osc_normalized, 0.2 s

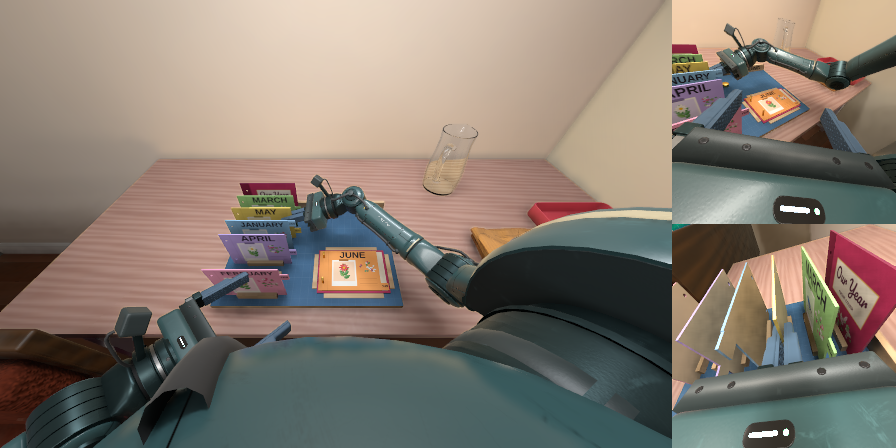R 581 -115 866, 42 84 -34, 90 -44 0, 3. L 295 3 983, 32 -93 -20, -95 -33 1, 110. Base. Head -27 46. Camera 101 -36 1332, 62 -31 -72, -45 -89 0

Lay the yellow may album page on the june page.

[0.000, 0.000, 0.000, 0.000, 0.000, 0.000, 1.00, 0.000, 0.000, 0.000, 0.000, 0.000, 0.000, -1.00, 0.000, 0.000, 0.000, 0.000, 0.000]
